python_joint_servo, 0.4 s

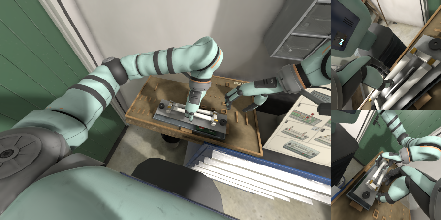R joints 107 81 -92 126 140 -53 -15, 359 -126 1144, 0 0 -100, 10 100 0, 32, tips 12 17 104, 20 62 105, 5 62 105. L joints 79 30 -57 103 151 -125 -50, 345 6 1072, 23 -13 -96, 97 -2 24, 11, tips 12 -27 104, 19 -51 105, 5 -51 105. Torso joints 312. Base. Head 18 52. Camera 95 22 1431, 54 19 -82, 31 -95 -2
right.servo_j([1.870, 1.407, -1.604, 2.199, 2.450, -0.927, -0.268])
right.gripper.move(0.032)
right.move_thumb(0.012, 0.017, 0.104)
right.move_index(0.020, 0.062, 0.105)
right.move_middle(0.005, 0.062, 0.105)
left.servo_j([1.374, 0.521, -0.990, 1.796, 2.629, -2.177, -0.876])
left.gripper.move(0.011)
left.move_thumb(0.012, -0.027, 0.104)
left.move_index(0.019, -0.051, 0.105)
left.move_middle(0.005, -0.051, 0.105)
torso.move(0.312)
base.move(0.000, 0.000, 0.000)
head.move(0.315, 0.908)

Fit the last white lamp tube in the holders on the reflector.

right.gripper.move(0.033)
right.move_thumb(0.013, 0.017, 0.104)
right.move_middle(0.005, 0.061, 0.105)
left.servo_j([1.336, 0.521, -0.988, 1.808, 2.587, -2.166, -0.886])
left.gripper.move(0.000)
left.move_thumb(0.013, -0.039, 0.100)
left.move_index(0.018, -0.044, 0.103)
left.move_middle(0.005, -0.046, 0.103)
head.move(0.314, 0.908)
